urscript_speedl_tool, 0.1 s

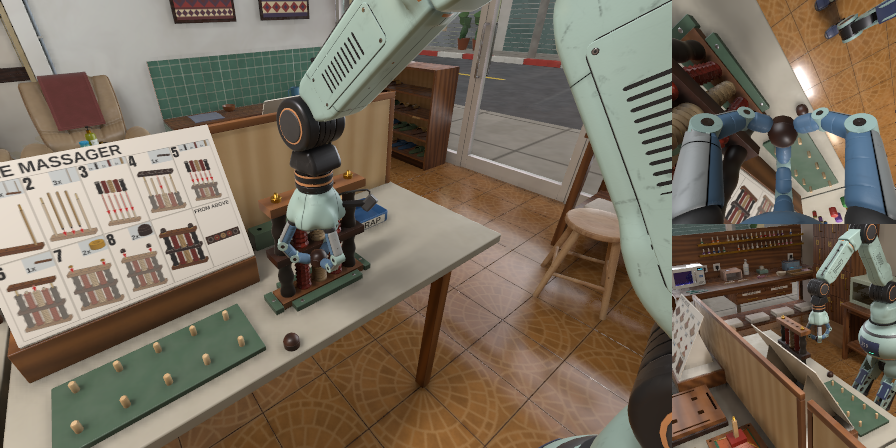R -40 382 489, -1 100 -1, -42 -1 -91, 26, tips 0 -22 131, 18 10 131, -18 10 132. Base. Camera 1360, -1 53 85, 100 2 0

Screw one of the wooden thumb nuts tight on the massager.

speedl(in_tool([0.040, -0.154, -0.193, 0.01, 0.02, -0.49]), a=5)
rq_move(235)
set_thumb([0.000, 0.000, 0.000])
set_index([0.000, 0.000, 0.000])
set_middle([0.000, 0.000, 0.000])
set_base([0.000, 0.000, 0.00])
